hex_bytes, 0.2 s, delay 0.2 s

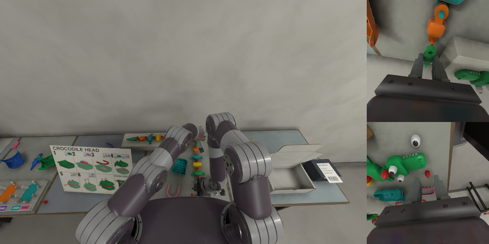R 63 845 215, -39 92 1, -3 0 -100, 33. L 85 842 561, -2 91 42, -100 1 -6, 25. Base. Head -2 49. Camera 895, 0 76 65, 100 0 0

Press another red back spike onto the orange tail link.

80F805884800800800A5D83480787F800800800FFA800800800800800
